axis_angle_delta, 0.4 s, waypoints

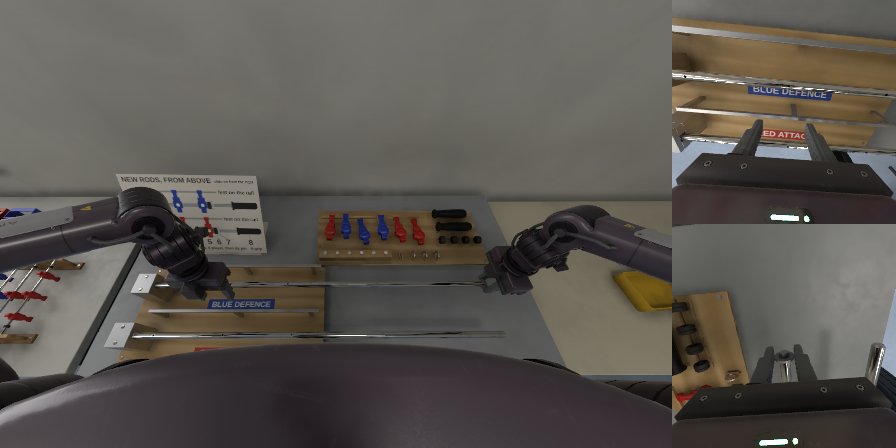R 348 -424 84, 0 0 -100, -100 0 0, 27. L 297 297 140, -13 0 -99, 0 -100 0, 60. Base. Head 0 56. Camera 125 -1 714, 56 0 -83, 0 -100 0

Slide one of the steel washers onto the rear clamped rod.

right position: 0.0 3.7 0.0; gripper: 1.9
left position: 0.0 0.1 0.0; rotation: -0.95 0.30 0.06 0.1
base: 0.0 0.0 0.0
head: 0.1 -0.1
